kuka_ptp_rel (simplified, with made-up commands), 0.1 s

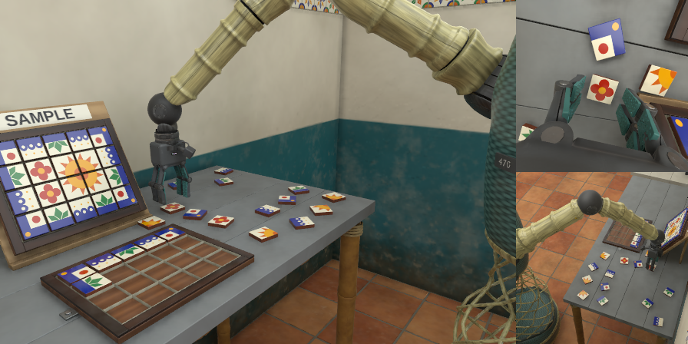R joints 125 10 -5 79 -2 -45 40, 871 -381 48, 0 0 -100, 77 64 0, 64. Torso joints 620. Base. Camera 723 670 410, -8 -96 -28, -100 9 -1

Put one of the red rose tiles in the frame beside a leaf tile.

PTP_REL {A1 -0.14, A2 0.01, A3 0.01, A4 -0.09, A5 0.01, A6 0.02, A7 -0.01}
